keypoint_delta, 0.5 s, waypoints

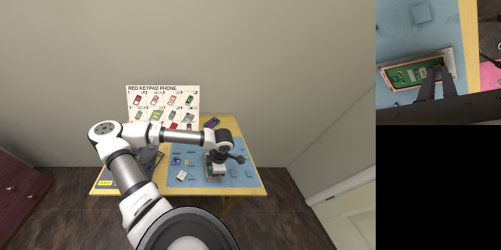R 118 550 274, 0 100 0, 0 0 -100, 14. Base. Head 0 43. Camera 585, 0 68 73, 100 0 0

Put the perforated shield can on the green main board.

R500504500500499505500499495 B500500500
